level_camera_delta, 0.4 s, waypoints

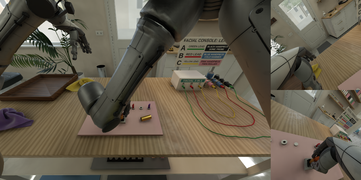R -74 378 309, 0 100 2, 54 -2 84, 13, tips 16 35 134, 25 63 136, 7 64 136, -11 57 132. L -264 120 479, 0 100 0, -5 0 -100, 104, tips 9 10 133, 25 -112 135, 7 -113 135, -11 -113 131. Camera 450, 0 59 81, 100 0 0

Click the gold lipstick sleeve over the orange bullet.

R500501500500500500504t500498500i500501500m500501500r500502500 L500500500500500500500
